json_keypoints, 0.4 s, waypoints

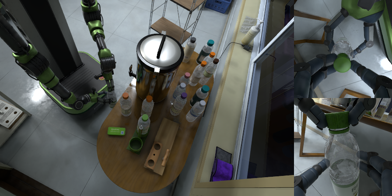R 374 26 350, 68 72 -15, 71 -60 37, 50, tips 0 -34 145, 12 33 147, -12 34 147. L 353 49 423, 30 -23 -93, -86 36 -37, 21, tips 0 20 145, 12 -19 145, -12 -17 146. Base. Camera 867 -315 1435, -24 41 -88, 77 63 9
{"right": {"points": [292.1, -60.6, 368.0, 348.7, 46.6, 337.3, 398.7, 4.5, 363.0], "thumb": [0.0, -33.7, 144.9], "index": [11.5, 33.5, 146.7], "middle": [-11.5, 33.9, 146.7]}, "left": {"points": [316.7, 76.0, 534.1, 335.6, 56.1, 415.5, 370.4, 41.4, 430.4], "thumb": [0.0, 19.5, 144.8], "index": [11.5, -19.0, 145.5], "middle": [-11.5, -17.2, 145.8]}, "base": [0.0, 0.0, 0.000]}

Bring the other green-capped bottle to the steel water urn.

{"right": {"points": [292.0, -60.3, 368.1, 353.9, 42.5, 340.0, 393.5, 9.0, 360.3], "thumb": [0.0, -18.3, 141.8], "index": [11.5, 20.4, 144.3], "middle": [-11.5, 21.3, 144.4]}, "left": {"points": [315.3, 72.7, 534.8, 340.9, 40.1, 421.5, 362.4, 53.4, 425.4], "thumb": [0.0, -5.3, 134.2], "index": [11.5, 2.7, 136.2], "middle": [-11.5, 3.6, 137.4]}, "base": [-0.2, -0.5, 0.001]}
